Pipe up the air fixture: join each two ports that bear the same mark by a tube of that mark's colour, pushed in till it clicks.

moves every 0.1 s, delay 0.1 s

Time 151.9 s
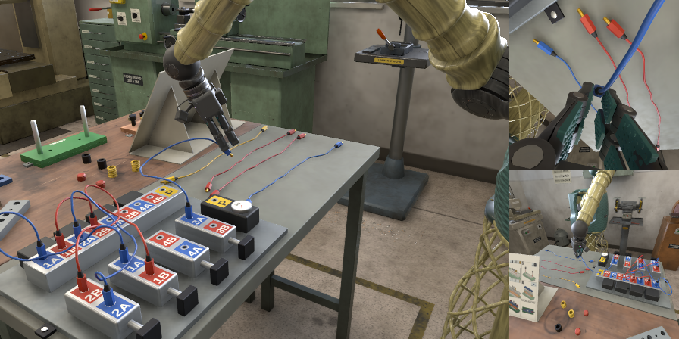C525 R479602517540591511474499597014e528476446

R480502480498513514500
R481502480499513513500e507494495
R480502479499514513500e507495492
R479502478500514513500e507496491
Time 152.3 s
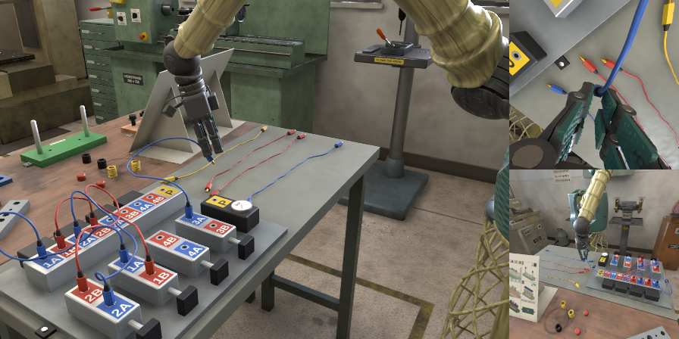C525 R470603508522597502493499600014e531472446

R479502479501514513500e507497488
R480503478501514512500e506500484
R480503477502514512500
R479503477503515512500
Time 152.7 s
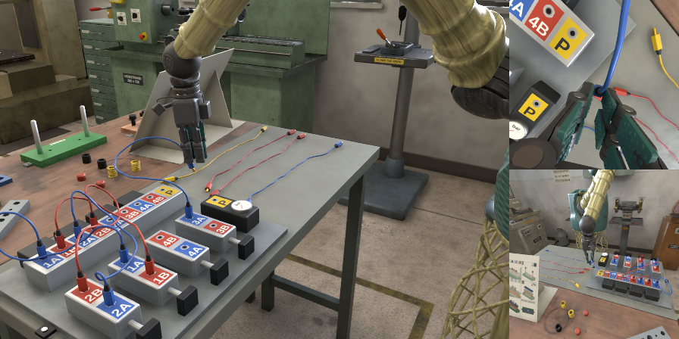C525 R462604500506600500513499599014e533472441

R479503477503515511500
R480503476503514511500e506512469
R479503475504514511500e506517463
R479504473505514510500e506522459
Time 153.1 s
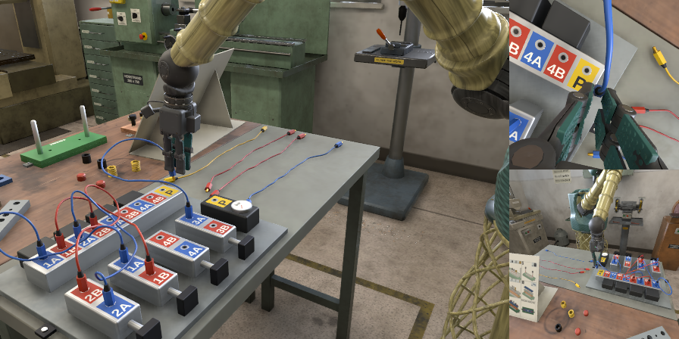C525 R451606488488599506537499593014e536475429

R478504471505513508500e507525459
R481503473503509505500e505522468
R486502478e503515480
R493501488500501501500e501507491
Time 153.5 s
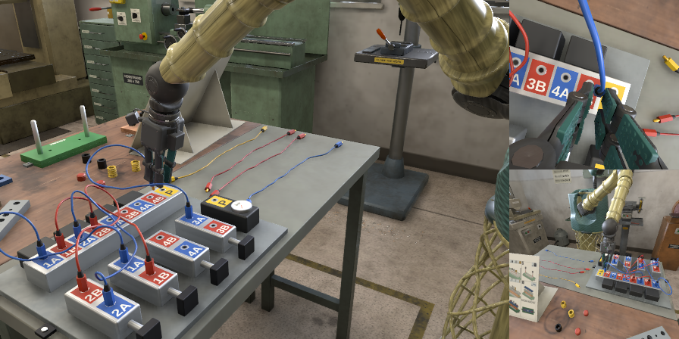C525 R442607476478596515554499584014e538485412

hold
R500499499
R501499499500499500500
hold
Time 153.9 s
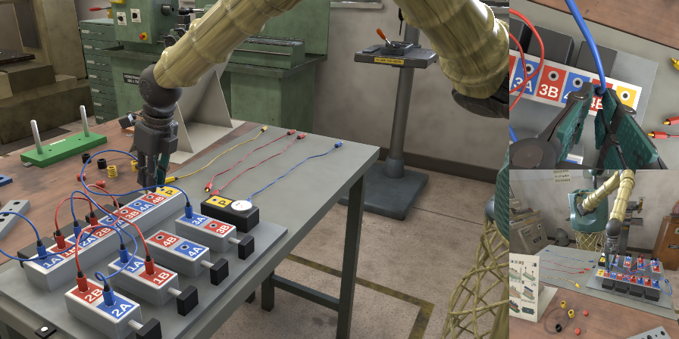C525 R440607473477596516555499584014e539487410

R501500501
hold
hold
R500499500
